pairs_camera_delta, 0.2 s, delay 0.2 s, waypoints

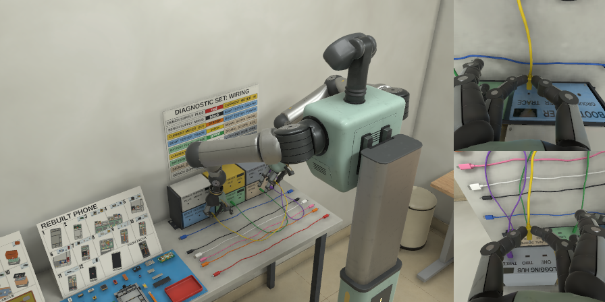R 226 139 2007, -7 78 62, -82 31 -48, 3, tips 0 -12 144, 23 78 145, 0 9 146, -23 78 145. L -58 289 1992, -8 76 64, -86 28 -43, 3, tips 0 12 144, 23 -78 145, 0 -9 146, -23 -77 145. Base. Camera 1299, -3 -86 -50

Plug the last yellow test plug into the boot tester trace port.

R: position x=+1 y=+0 z=+0 grip=-3 thumb thumb_x=+0 thumb_y=+22 thumb_z=-12 index index_x=+0 index_y=+1 index_z=+0 middle middle_x=+0 middle_y=-32 middle_z=-22 ring ring_x=+0 ring_y=+0 ring_z=+0 | L: position x=-4 y=-3 z=+6 rotation rx=+0.0 ry=-0.5 rz=-0.2 grip=-3 thumb thumb_x=+0 thumb_y=-26 thumb_z=-15 index index_x=+0 index_y=+0 index_z=-1 middle middle_x=+0 middle_y=+42 middle_z=-31 ring ring_x=+0 ring_y=+0 ring_z=+0 | base forward=+0 left=+0 turn_left=+0.0
